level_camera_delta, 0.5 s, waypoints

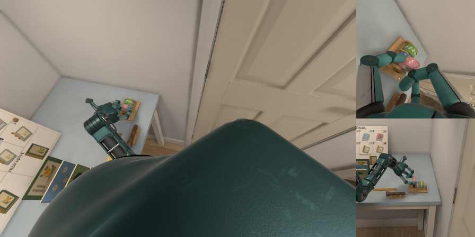R -267 644 408, 31 54 78, 89 -46 -3, 41, tips 0 -33 142, -19 -11 99, -28 16 152. Base. Camera 728, 0 89 46, 100 0 0

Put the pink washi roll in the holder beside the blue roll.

R501528499500500500485t500507497i500500500m514492495
